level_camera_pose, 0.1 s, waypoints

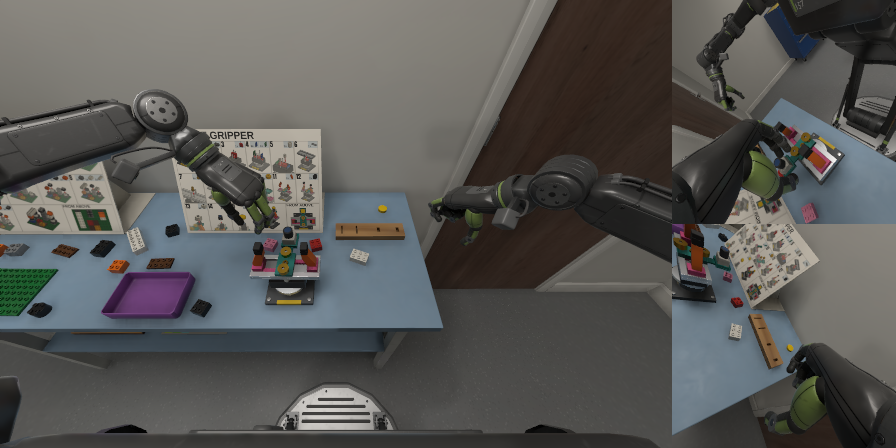R 258 422 352, 1 100 1, -63 0 78, 39, tips 15 5 123, 16 76 107, 6 43 75, -10 40 66, -21 39 60. L -177 366 323, 0 100 1, -95 0 33, 31, tips 15 -24 124, 23 -70 125, 6 -70 125, -10 -41 66, -21 -39 60. Base. Head 0 49. Camera 1403, 0 75 66, 100 0 0
R565605338501600501437500578039t500500500i500500500m500500500r500500500l500500500 L456592331500600501405500533031t500500500i500500500m500500500r500500500l500500500 B500500500 E500500

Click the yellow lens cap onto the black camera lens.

R557615353501600501447500585026t500514483i500499501r500501500 L445590323500600500400500492031r500500499l500500499
